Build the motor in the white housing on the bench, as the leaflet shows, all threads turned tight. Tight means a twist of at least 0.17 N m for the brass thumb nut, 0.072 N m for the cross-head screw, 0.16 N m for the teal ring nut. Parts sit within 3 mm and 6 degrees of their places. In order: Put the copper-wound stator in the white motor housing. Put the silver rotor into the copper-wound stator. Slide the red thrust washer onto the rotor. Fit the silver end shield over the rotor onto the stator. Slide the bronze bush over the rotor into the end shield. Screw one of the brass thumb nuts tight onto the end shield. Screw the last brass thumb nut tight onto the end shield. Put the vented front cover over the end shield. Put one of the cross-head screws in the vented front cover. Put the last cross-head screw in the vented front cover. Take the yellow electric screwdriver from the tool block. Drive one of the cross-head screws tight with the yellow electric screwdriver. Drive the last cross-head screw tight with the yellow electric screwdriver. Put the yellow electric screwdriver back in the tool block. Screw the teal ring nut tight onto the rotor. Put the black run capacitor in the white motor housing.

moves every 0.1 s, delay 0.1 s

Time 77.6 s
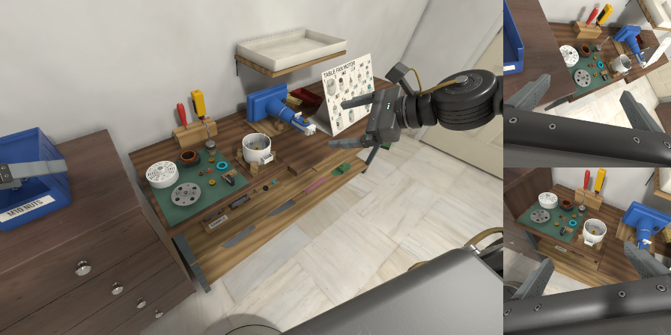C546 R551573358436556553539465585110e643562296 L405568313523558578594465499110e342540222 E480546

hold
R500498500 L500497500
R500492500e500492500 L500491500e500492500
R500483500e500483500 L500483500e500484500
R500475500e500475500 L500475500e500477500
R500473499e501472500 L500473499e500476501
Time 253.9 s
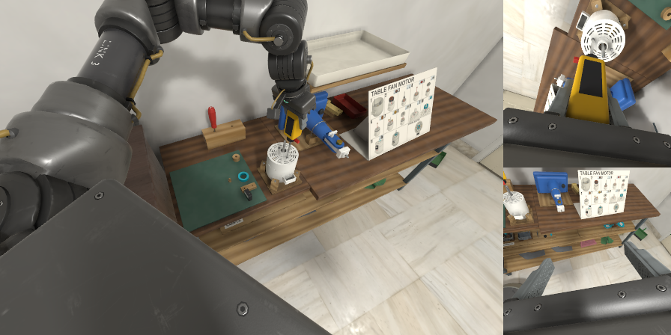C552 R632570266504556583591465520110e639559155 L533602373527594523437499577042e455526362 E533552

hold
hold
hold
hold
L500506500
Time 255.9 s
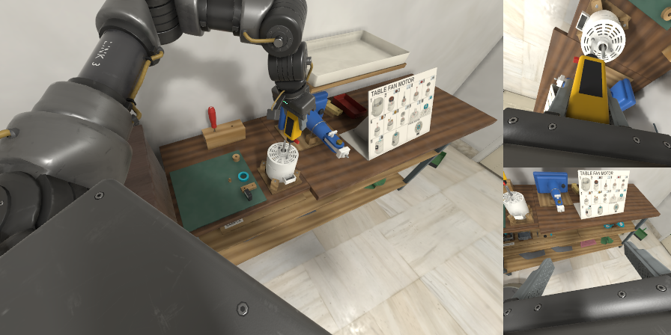C552 R632570266504556583591465520110e639559156 L533603373527594523437499577042e455526362 E533552

hold
hold
hold
hold
hold
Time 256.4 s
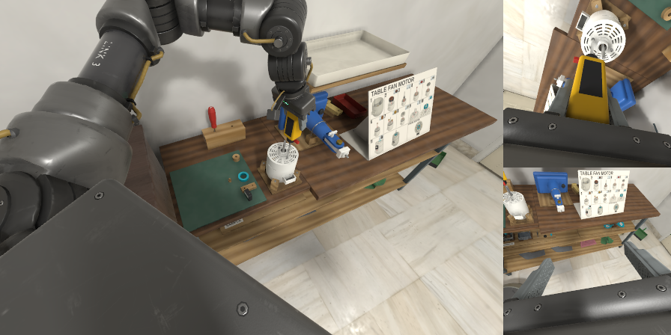C552 R632570266504556583591465520110e639559155 L533603373527594523437499577042e455527362 E533552

hold
hold
hold
hold
hold
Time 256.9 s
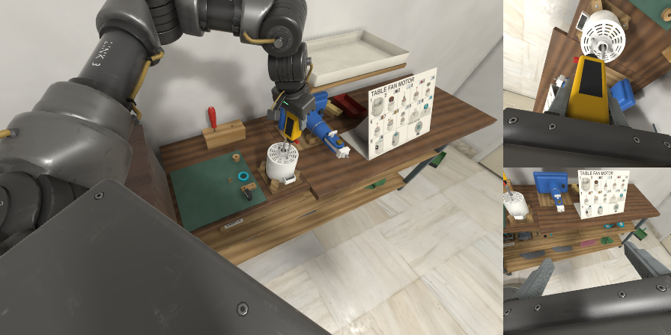C552 R632570266504556583591465520110e639559155 L532603373527594523436500577042e455527362 E533552

hold
hold
hold
hold
hold
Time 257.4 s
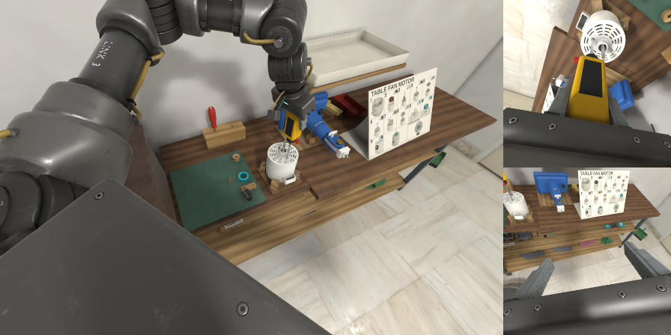C552 R632570266504556583591465520110e639559156 L532603374527594523435500576042e455527362 E533552

hold
L500502500
L500500500
L500499500499500500500
L500499500500498500500
L500498499500498500500
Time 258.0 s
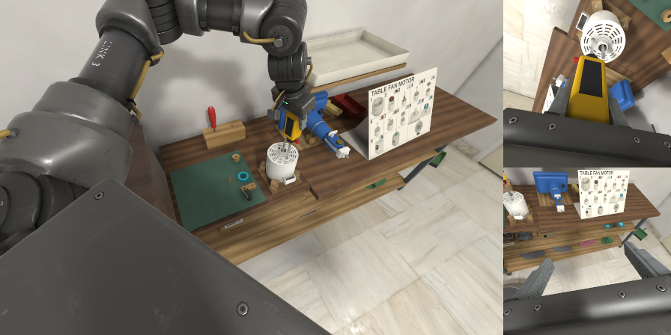C552 R632570266504556583591465520110e639559155 L532603373527594523436500576042e455526362 E533552

L500494499
L499483499
L498470501e496480494
L494458506500501500500e491468490
L489453512500502500500e486464488
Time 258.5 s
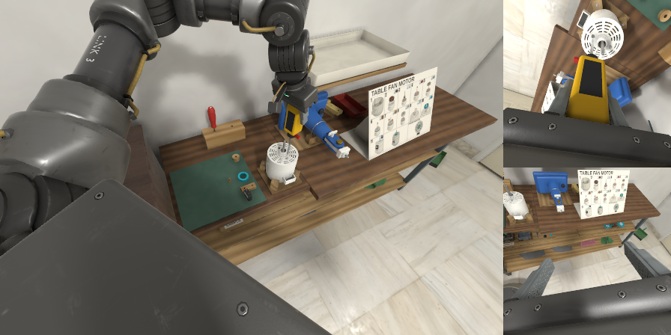C552 R632570266504556583591465520110e639559155 L532598373526594523434500575042e454523360 E533552

L480459524500503500500e477473491
L471473534500504500500e471489496
L465490542500505500500e469502500
L463503544500506500500e471509502
L464513543500506500500e474514504
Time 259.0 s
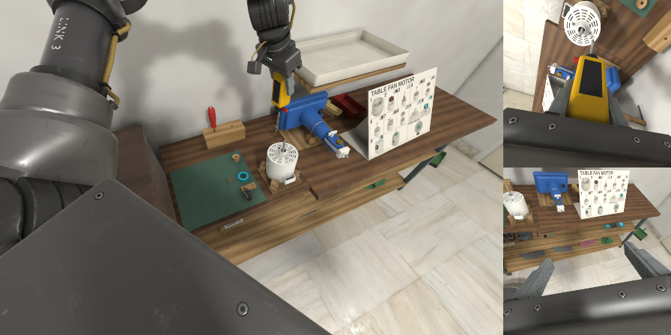C552 R632570266504556583591465520110e639559155 L520582388528594521440500580042e444513358 E533552

L466517541500505500500e478515504
L466521540501505500500e481519505
L467523539501505500500e485521505
L466525539501505500500e490521506
L467525540500505500500e495518505
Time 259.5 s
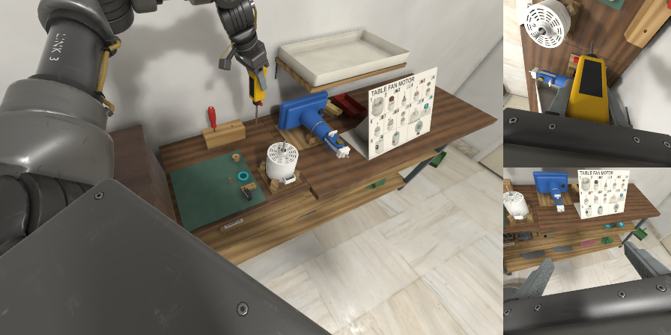C552 R632570266504556583591465520110e639559155 L504592408530594518447500585042e433522360 E533552

L467525539500505500500e498516504
L467524538500505500500e502516504
L467524538501505500500e508516505
L468525538501505500500e516517506
L470529536501505500500
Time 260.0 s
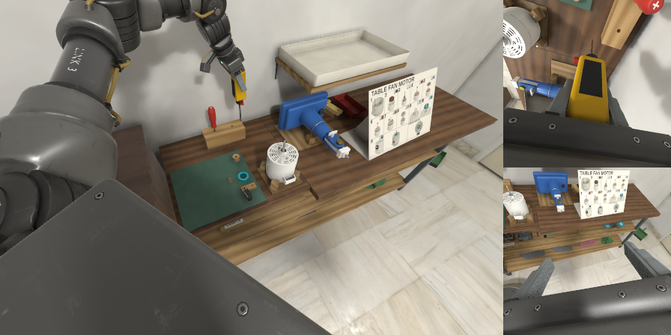C552 R632570266504556583591465520110e639559155 L488605427531594515455501589042e434530362 E533552

L473531533501504500500
L482530523501503500500
L490525512
L497514504
hold
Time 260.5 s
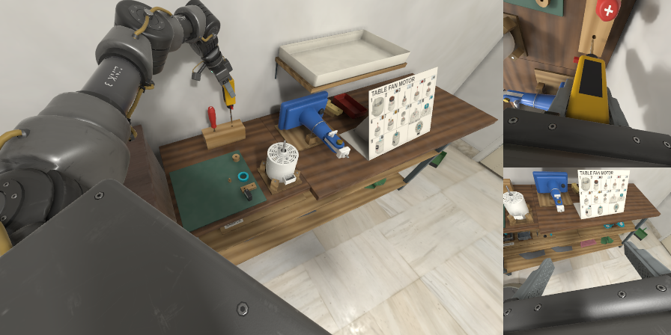C552 R632570266504556583591465520110e639559155 L478619438532594514460500592042e444542364 E533552

hold
hold
hold
L500503500
L500508500
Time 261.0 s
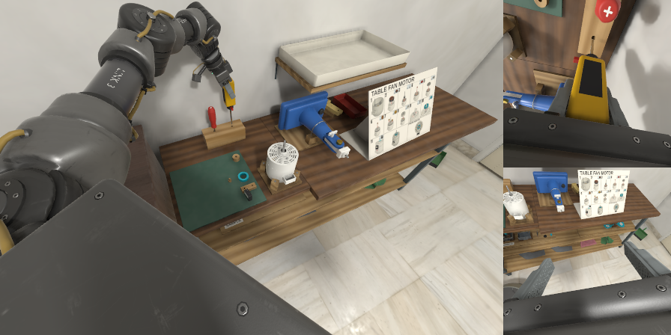C552 R632570266504556583591465520110e639559155 L478620439532594514460500592042e445544365 E533552

L500510500
L500510500
L500511500
L500512499
L500513499
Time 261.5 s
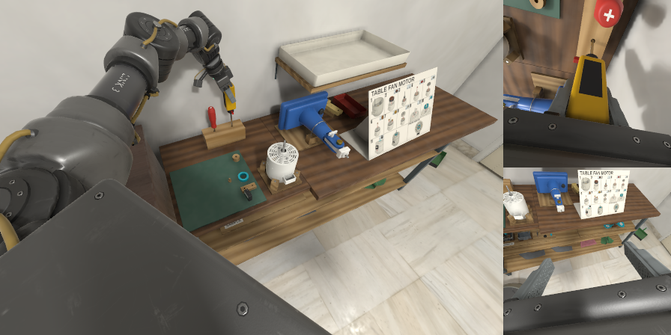C552 R632570266504556583591465520110e639559155 L478625439532594514460500592042e445547365 E533552

L499513499
L499514500
L500512500
L500511499
L500509499
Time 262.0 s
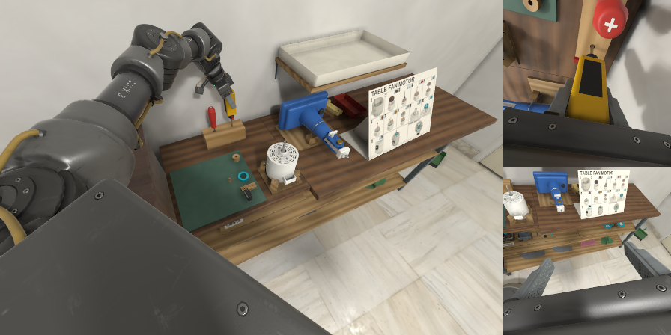C552 R632570266504556583591465520110e639559155 L478632439532594514460500592042e447552365 E533552

L500509499
L500509499
L501508500
L500508500
L500505499
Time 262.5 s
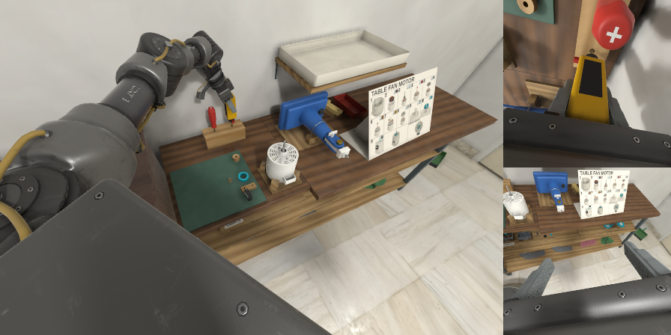C552 R632570266504556583591465520110e639559155 L478637439532594514460500592042e448556365 E533552

hold
hold
L500499499499500500500
hold
hold
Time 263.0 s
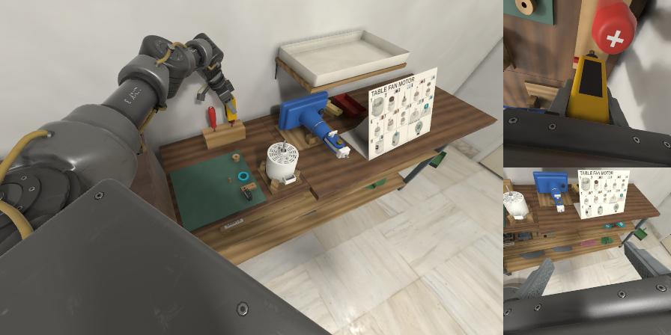C552 R632570266504556583591465520110e639559155 L478638439532594514460500592042e448557365 E533552

L500499499
hold
hold
L500500499500500500522
hold
hold
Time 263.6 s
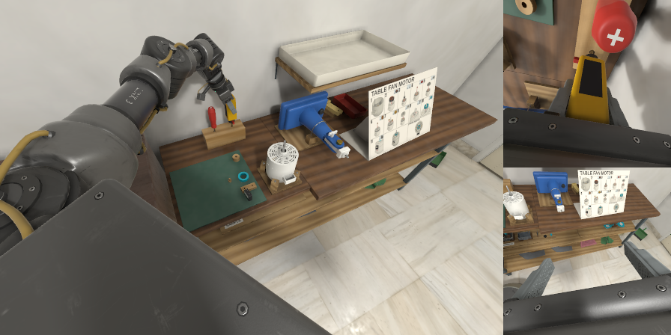C552 R632570266504556583591465520110e639559155 L478638439532594514460500592042e449557365 E533552

hold
hold
hold
L499492500
L500479500
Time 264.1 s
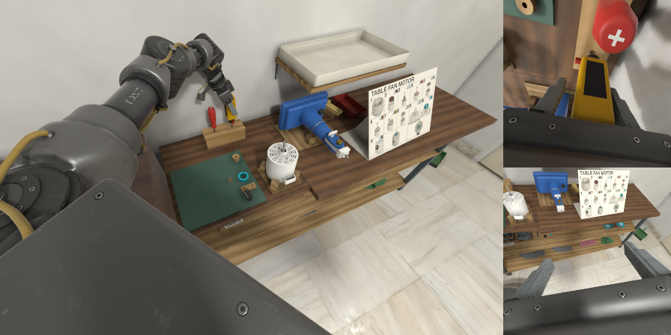C552 R632570266504556583591465520110e639559155 L478638439532594514460500592064e449557365 E533552

L500462498
L501449495499499501500
L503447486498496501500e480456496
L505454473495492503500
L507476460494489504489
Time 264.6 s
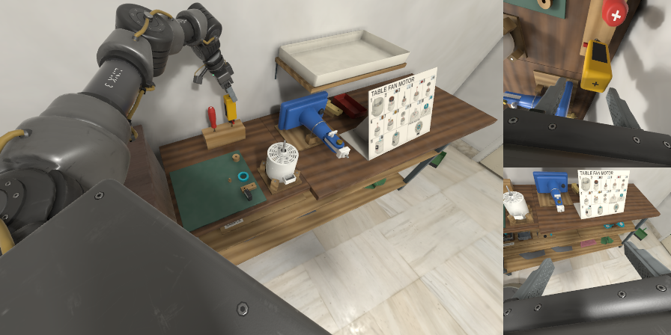C552 R632570266504556583591465520110e639559155 L479619436531594514457501590064e444544365 E533552

L508502452493487505500
L509525449492485506500
L510535449492485506500
L511536450493485506500e492512500
L509536450494485506500
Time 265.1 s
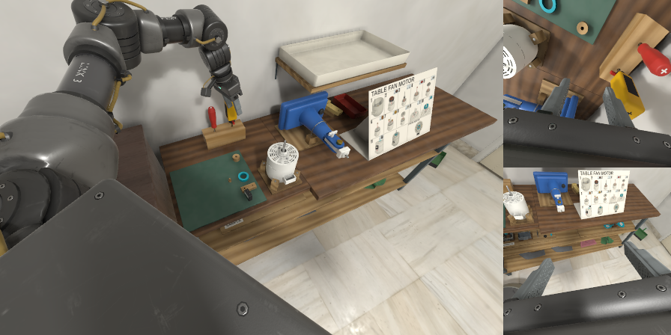C552 R632570266504556583591465520110e639559155 L483624413519598509437505577053e430539363 E533552

L510535450494485506500
L509536449494485506500
L509536451495485506500
L509538452495485507500
L509541457496487506500e520521504
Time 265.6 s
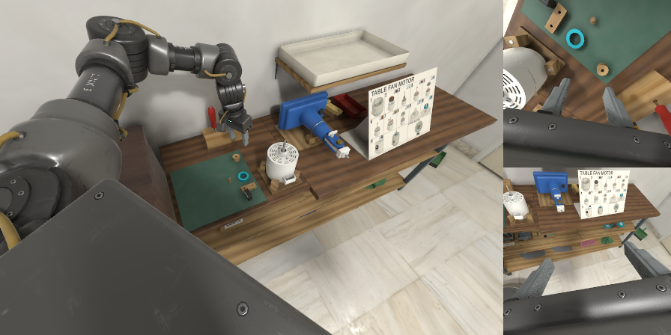C552 R632570266504556583591465520110e639559155 L487641389507600504419503558053e431547364 E533552

L508545463497489505500
L505545473498492503500
L502538485498495502500
L500526495
hold
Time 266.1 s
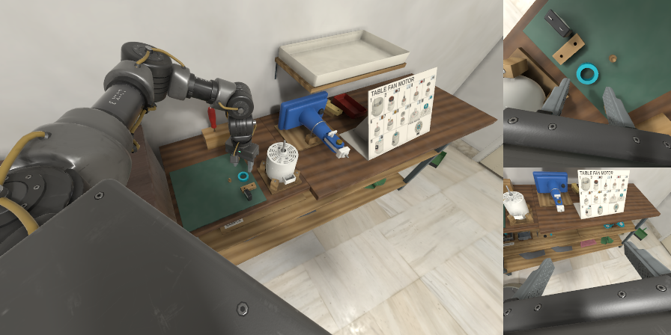C552 R632570266504556583591465520110e639559155 L490661375500600500411500545053e439559365 E533552

L500503499
hold
hold
L500509501
L500518501
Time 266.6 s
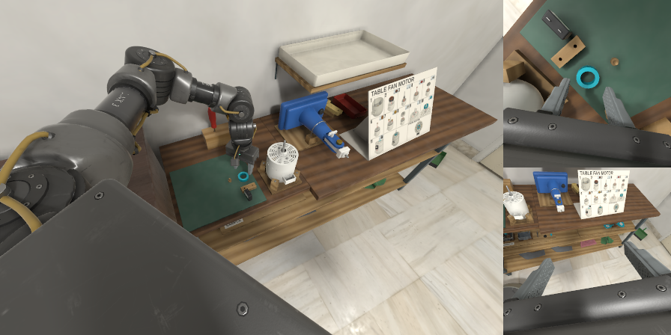C552 R632570266504556583591465520110e639559155 L490663375500600500411500546053e440562365 E533552

L499525500
L499524500
L500521499
L500516499e505508499
L500509500
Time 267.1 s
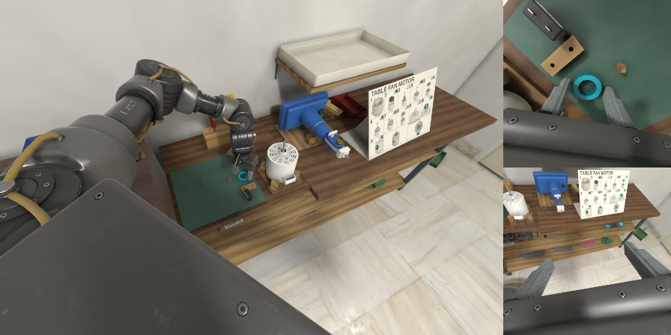C552 R632570266504556583591465520110e639559155 L490674375500600500411500546053e442568364 E533552

hold
L500500500
L500500499501500500460
L500500499501500500460
L500500500500500500460
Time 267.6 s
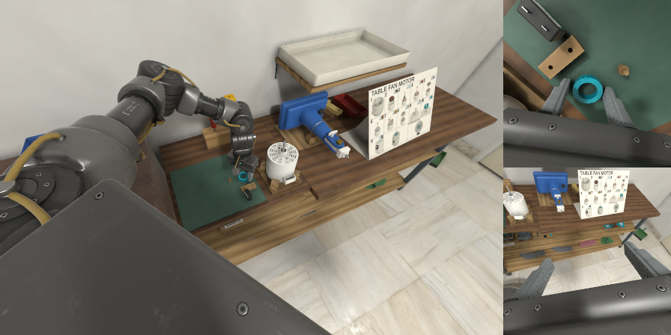C552 R632570266504556583591465520110e639559155 L490675375500600500411500546049e443569364 E533552

L500500501500500500460
L500500500500500500490
L500500500500500500490
L500500500500500500490
hold
hold
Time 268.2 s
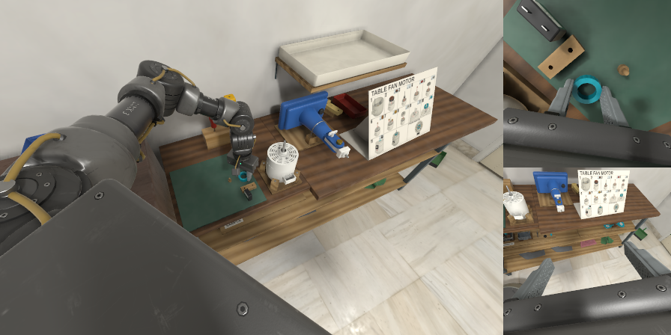C552 R632570266504556583591465520110e639559155 L490675375500600500411500546042e443569364 E533552

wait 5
L499501501
hold
hold
L500501500
hold
L500494500
L500482500
L501465500
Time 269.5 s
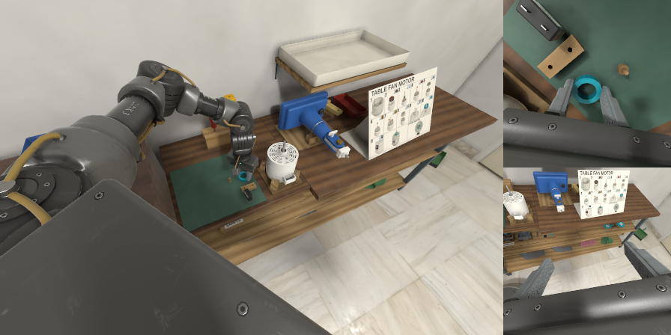C552 R632570266504556583591465520110e639559155 L490675375500600500411500546042e443569364 E533552

L502452500e491469503
L505444500500501500500e494463503
L508443500499502500500
L512445501499502501500
L517444502499503501500
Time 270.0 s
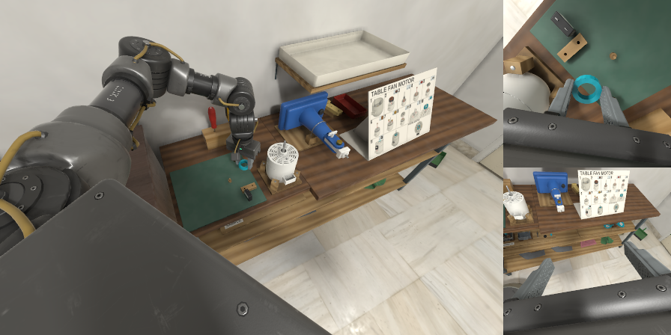C552 R632570266504556583591465520110e639559155 L492653375501600501412500547042e439555365 E533552

L524447502500504500500e520462499
L531452502500506500500e527461498
L539458503500507500500e537464496
L546466504500508500500e546468493
L550475505500509500500e551476491
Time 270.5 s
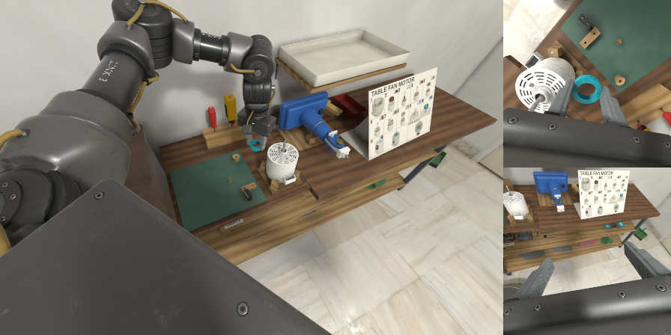C552 R632570266504556583591465520110e639559155 L504628376500600500416500554042e449538365 E533552

L554480505501510500500e556482488
L546497504500509500500
L530522503501506500500
L513538501
L503538501
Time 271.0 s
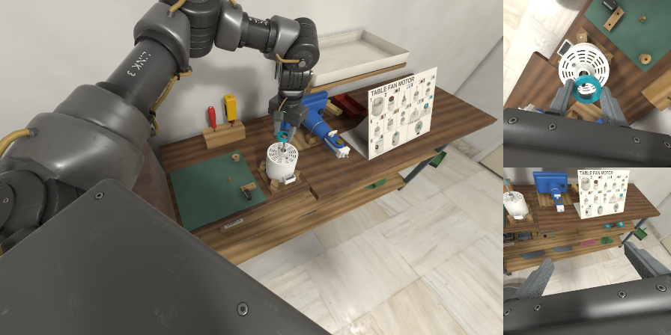C552 R632570266504556583591465520110e638559156 L526623379500600500424500565042e471533360 E533552

L499526501500500499500
L499512500
hold
hold
hold
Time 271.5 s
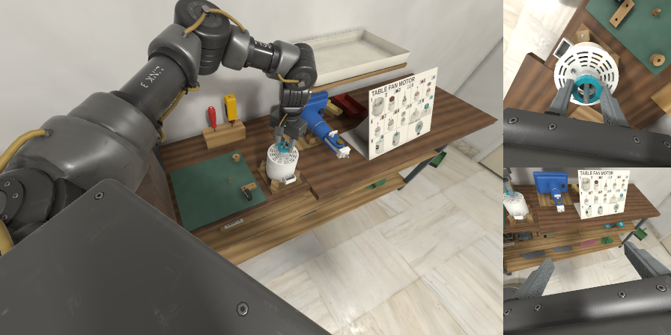C552 R632570266504556583591465520110e639559155 L527634378500600501424500565042e474540361 E533552

L500504499
L499508498499500501500
L499508498
hold
hold
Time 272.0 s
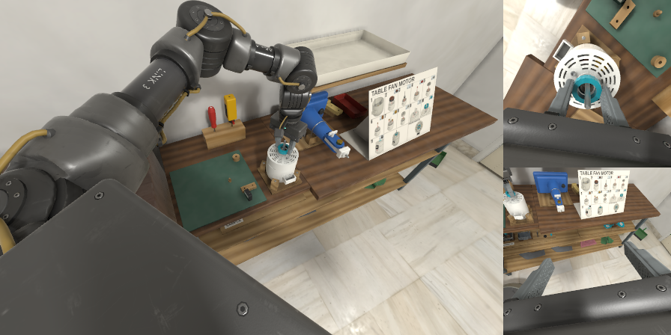C552 R632570266504556583591465520110e639559155 L527637378499600500424500565042e475542361 E533552

L500500499
L501500499
L501501500
hold
L500501500
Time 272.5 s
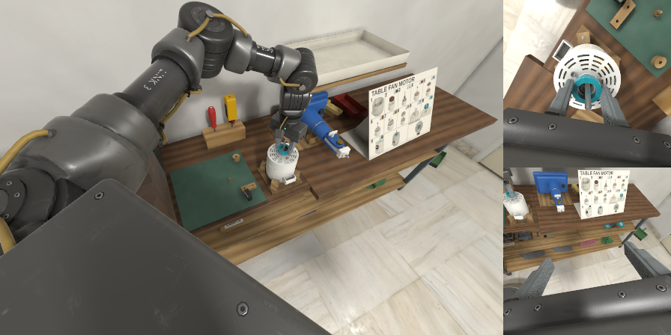C552 R632570266504556583591465520110e639559155 L527637378499600500424499565042e475542360 E533552

L500503500
L500505500
L500505500
hold
hold
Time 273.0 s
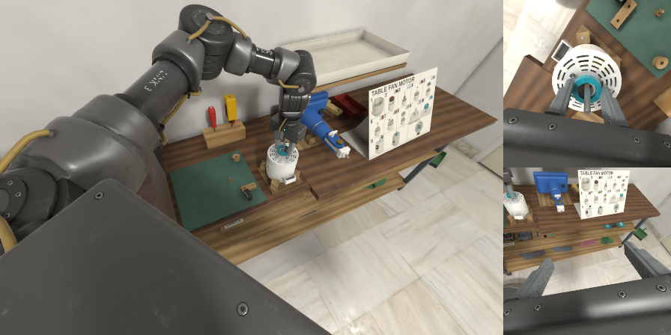C552 R632570266504556583591465520110e639559155 L527638378499600500424500565042e475543361 E533552

hold
L501501500500523500500
L501501500500546500500
L501501500500561500500
L501501500500562500500
L501501500500562500500e501494499
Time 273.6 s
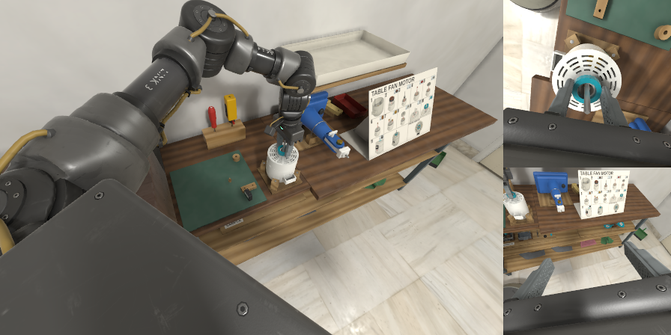C552 R632570266504556583591465520110e639559155 L527638378499600500462500593042e476541360 E533552

L501501500500563500500e500499500
L501501500500563500500
L501501500500562500500e500500500
L502501499500562500500e500501500
L502501499499562500500
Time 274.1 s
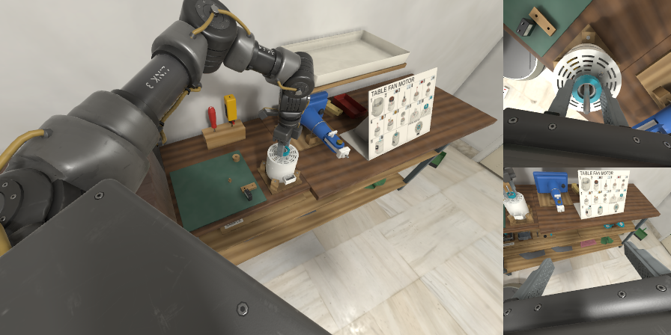C552 R632570266504556583591465520110e639559155 L527639379500600501560500580042e476539360 E533552

L502501499499562500500e500501500
L502501499500561500500e499504501
L501501499500562500500
L501501498500562500500e500500500
L501501498500563500500e500501500
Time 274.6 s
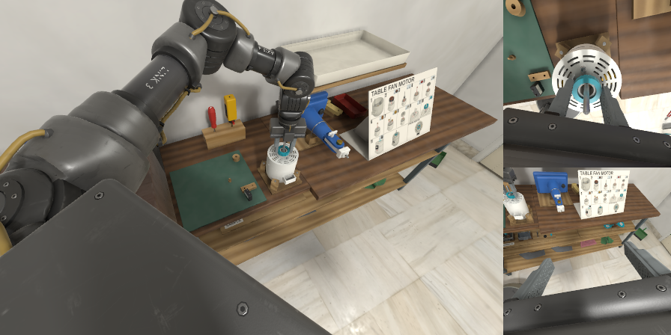C552 R632570266504556583591465520110e639559155 L528639379500600501600500490042e476539360 E533552

L501501498499562500500e501503500
L501501498499562500500e501502500
L501501498500561500500
L501501498500562500500e501502500
L500501498500562500500e501502500
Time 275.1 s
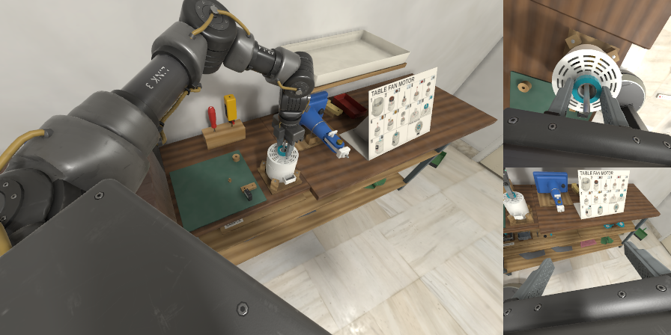C552 R632570266504556583591465520110e639559155 L528639378501600500542500409042e476539360 E533552

L500501498500562500500e501502500
L500501498500562500500e501502500
L500501498500561500500
L500501499500562500500e501502500
L500501499500562500500
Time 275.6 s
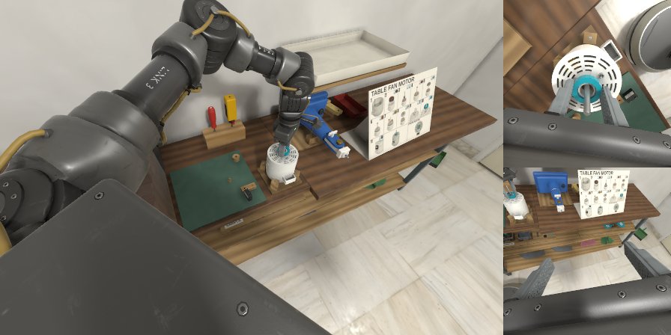C552 R632570266504556583591465520110e639559155 L528639378500600500444500417042e476539360 E533552

L500501499500558500500
L500501499500539500500
hold
hold
hold
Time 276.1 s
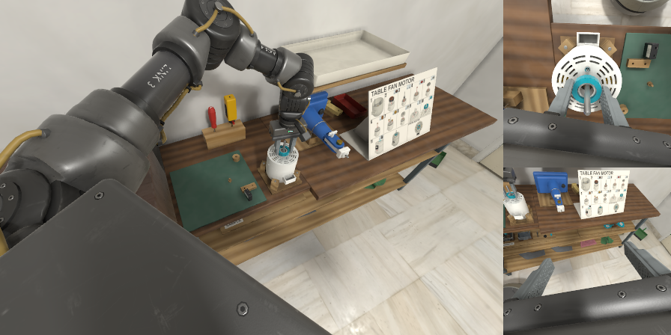C552 R632570266504556583591465520110e639559155 L528639378500600500402500478042e478537359 E533552

L500501499500500500510
hold
hold
hold
L500499501500495500500
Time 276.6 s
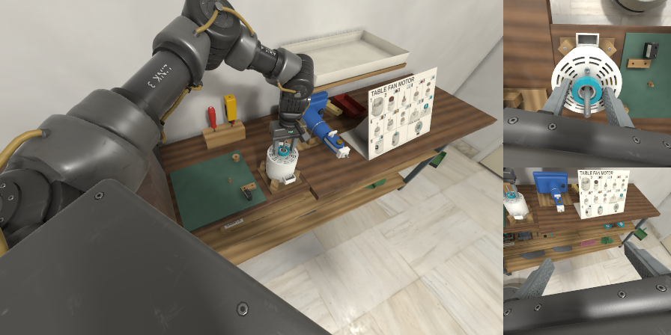C552 R632570266504556583591465520110e639559155 L527639378500600500402500479052e478537359 E533552

L500499501500477500500
L500500501501456500500
L499501501501442500500
L499500501500439500500
L500500500500438500500
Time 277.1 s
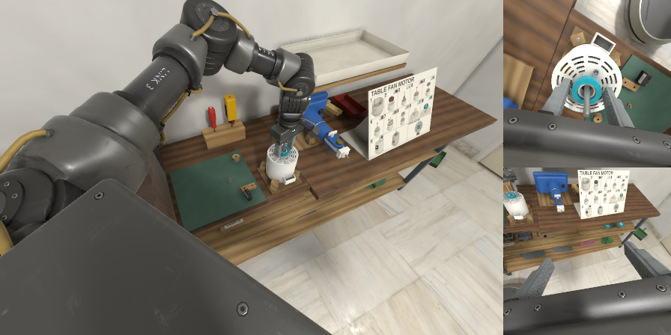C552 R632570266504556583591465520110e639559155 L528639378500600500430500428052e476540360 E533552

L500500500500439500500
L500500500500439500500
L500499500500439500500
L500500500500439500500e498504501
L500500500500439500500
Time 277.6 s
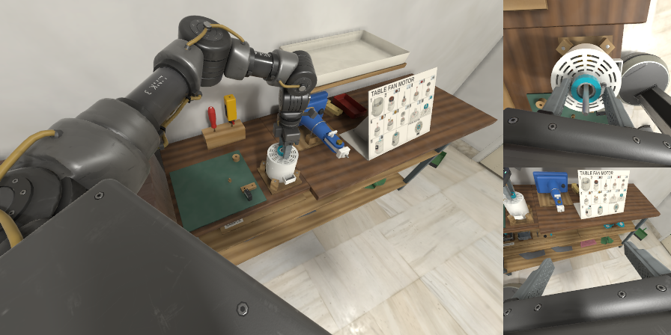C552 R632570266504556583591465520110e639559155 L528639378500600500525500403052e474547361 E533552

L499500500500439500500e500500499
L500500500500439500500e500500500
L499500500500439500500e500496500
Re499499499 L500500500500438500500e500498499
L500500500500439500500e500499500
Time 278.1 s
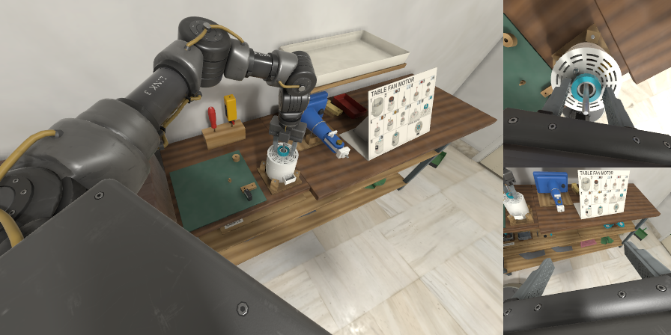C552 R632571266504556583591465520110e639560155 L527640378500600500596500471052e473548361 E533552

L500501499500439500500e500501500
L500499500500439500500
L500500500500439500500e500500500
L499501500500439500500
L500499500500439500500e501496499
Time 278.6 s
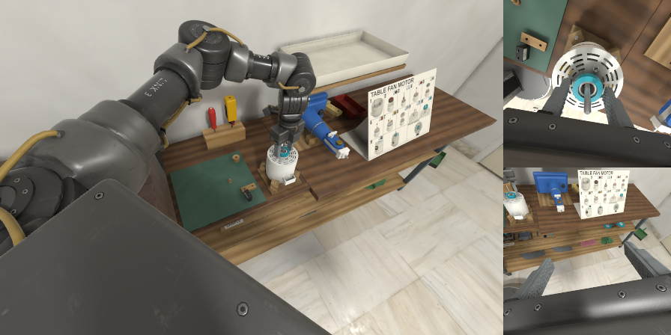C552 R632570266504556583591465520110e639559155 L528640378500600500574500567052e473548362 E533552

L500499500499439500500e500500500
L500499500500439500500e502496499
L500500500500438500500e500500500
L500499500500438500500e500499500
L500501500500438500500e501500500
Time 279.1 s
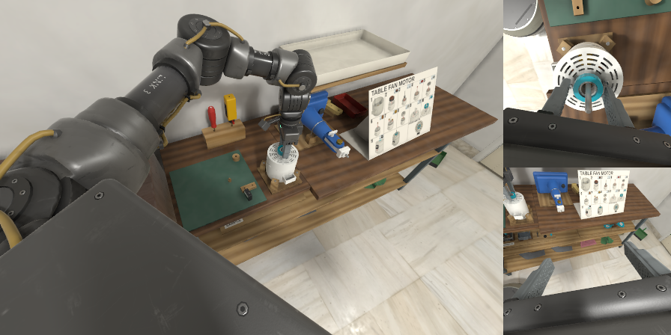C552 R632569266504556583591465520110e639558155 L528638378500600500481500598052e473546361 E533552

L500500500500439500500
L500500500500439500500e499505501
L499500500500443500500
L499500500500461500500
hold
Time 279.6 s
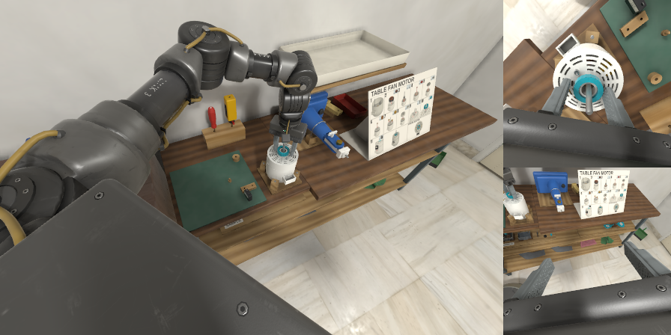C552 R632570266504556583591465520110e639559155 L527639378500600500408500538052e473549362 E533552

L500500500
L500500500500500500460
L500500500500500500460
L500500500500500500460
L501500500500500499460
